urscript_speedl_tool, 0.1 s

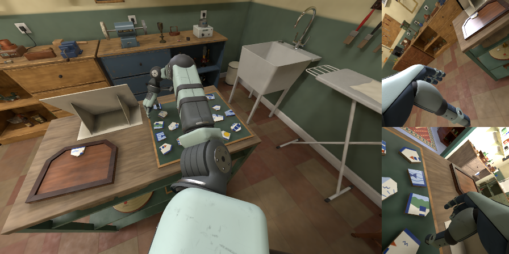R -205 491 508, -1 100 0, -52 0 -85, 42, tips 12 2 104, 12 77 106, 6 36 62, -8 34 55. L -458 293 -341, -1 100 0, 70 1 -71, 81, tips 13 10 103, 18 -89 104, 3 -90 105, -11 -90 102. Base. Head -75 50. Camera 568, 0 77 64, 100 0 0

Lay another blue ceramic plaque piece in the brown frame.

speedl(in_tool([0.022, -0.166, 0.048, 0.03, 0.00, -0.46]), a=5) # right
rq_move(122) # right
set_thumb([0.000, 0.000, 0.000]) # right
set_index([0.000, 0.000, 0.000]) # right
set_middle([0.000, 0.000, 0.000]) # right
set_ring([0.000, 0.000, 0.000]) # right
speedl(in_tool([0.000, 0.000, 0.000, 0.00, 0.00, 0.00]), a=5) # left
rq_move(0) # left
set_thumb([0.000, 0.000, 0.000]) # left
set_index([0.000, 0.000, 0.000]) # left
set_middle([0.000, 0.000, 0.000]) # left
set_ring([0.000, 0.000, 0.000]) # left
set_base([0.000, 0.000, 0.00])
set_head([0.00, 0.00])
